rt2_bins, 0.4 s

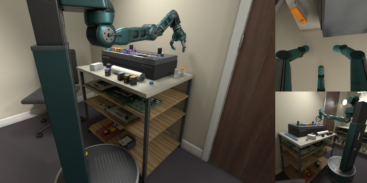R 727 259 996, 52 33 -79, 4 91 41, 74, tips 0 -45 152, 39 23 152, -39 23 152. Base. Camera -34 -715 1107, 35 85 -38, 93 -38 2

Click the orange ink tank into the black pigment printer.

0 131 94 98 60 149 204 127 128 128 128 128 128 128 128 128 128 128 128 128
